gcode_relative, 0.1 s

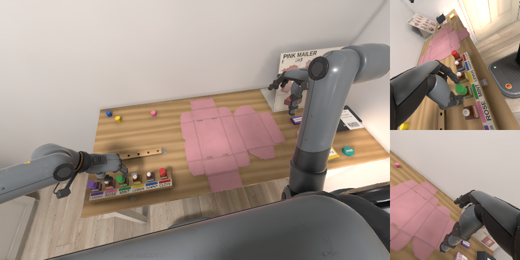R 435 -382 321, 0 0 -100, 100 0 0, 96, tips 17 -13 122, 29 106 123, 6 107 125, -18 107 121. L 374 230 106, -4 7 -100, -23 97 8, 18, tips 17 -23 123, 26 -70 125, 6 -44 75, -13 -40 67. Base. Camera 119 -15 711, 54 -12 -83, -21 -98 0

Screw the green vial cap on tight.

T2 G91 G1 X-0.3 Y0.4 Z0.1 A0.1 B0.0 C7.3 S18.7
